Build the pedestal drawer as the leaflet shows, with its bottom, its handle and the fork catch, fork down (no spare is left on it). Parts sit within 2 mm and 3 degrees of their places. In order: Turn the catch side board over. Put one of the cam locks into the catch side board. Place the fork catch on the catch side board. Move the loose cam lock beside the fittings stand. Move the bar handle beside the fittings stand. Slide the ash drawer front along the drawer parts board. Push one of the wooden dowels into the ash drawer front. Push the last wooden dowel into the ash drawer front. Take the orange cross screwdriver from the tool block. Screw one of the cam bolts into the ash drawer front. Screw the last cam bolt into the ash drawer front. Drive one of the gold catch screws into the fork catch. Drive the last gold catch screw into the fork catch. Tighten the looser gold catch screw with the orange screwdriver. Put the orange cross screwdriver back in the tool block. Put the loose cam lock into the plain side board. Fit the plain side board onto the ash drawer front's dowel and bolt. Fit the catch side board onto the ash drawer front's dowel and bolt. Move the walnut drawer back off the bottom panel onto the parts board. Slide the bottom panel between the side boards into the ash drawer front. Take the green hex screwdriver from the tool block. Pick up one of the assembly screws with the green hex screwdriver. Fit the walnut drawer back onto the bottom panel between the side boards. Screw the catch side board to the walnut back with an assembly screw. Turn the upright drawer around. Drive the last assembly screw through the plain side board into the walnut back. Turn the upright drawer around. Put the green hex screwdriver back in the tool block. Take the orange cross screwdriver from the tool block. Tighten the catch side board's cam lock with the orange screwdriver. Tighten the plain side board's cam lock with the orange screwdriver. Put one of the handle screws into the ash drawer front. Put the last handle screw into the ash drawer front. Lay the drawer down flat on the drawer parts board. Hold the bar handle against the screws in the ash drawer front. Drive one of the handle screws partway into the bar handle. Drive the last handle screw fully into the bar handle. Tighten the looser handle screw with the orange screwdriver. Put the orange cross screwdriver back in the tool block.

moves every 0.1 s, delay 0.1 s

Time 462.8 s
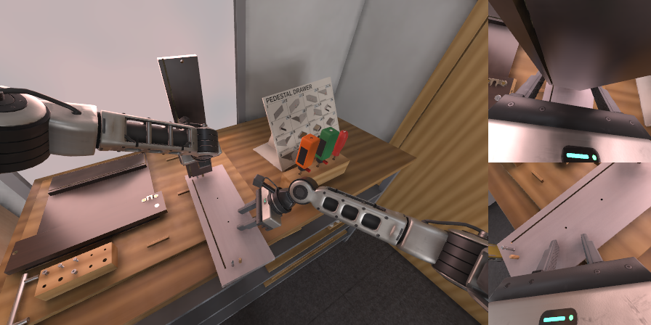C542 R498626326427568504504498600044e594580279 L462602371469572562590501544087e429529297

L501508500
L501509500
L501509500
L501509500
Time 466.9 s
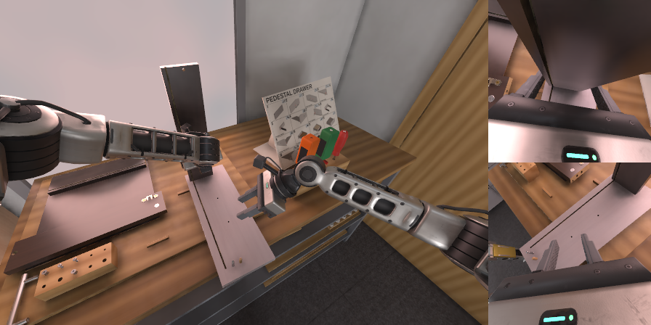C542 R499608325428569503504500600044e597573282 L462606371468571563590501544087e430532297

hold
hold
L500501499
L503500493
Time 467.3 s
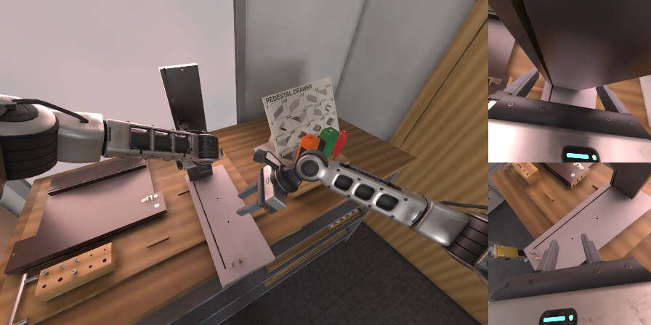C542 R498605325428569503504500600044e597573283 L462606371469572562590500544110e429532297

Re500500500 L508498485e500493500
L513493472e500487500
L518488462
L519483458
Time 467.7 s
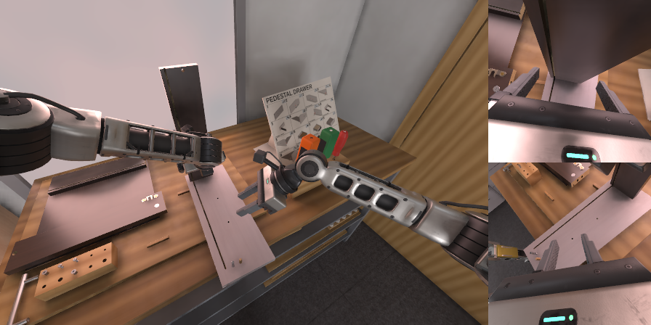C542 R498606325428569503504500600044e597573282 L465605364469572562590500544110e429529297

L518480457
L515480458e500482498
L508482461
L491489469
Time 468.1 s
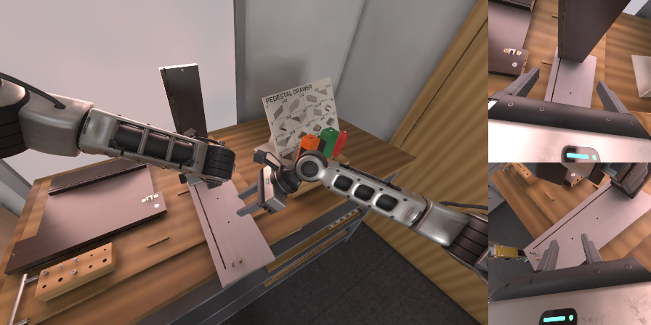C542 R498606325428569503504500600044e597573283 L473596345470572562590500544110e428522296

R500500500 L472496479
L459502486e465494486
L456504491e463494483
L465503494
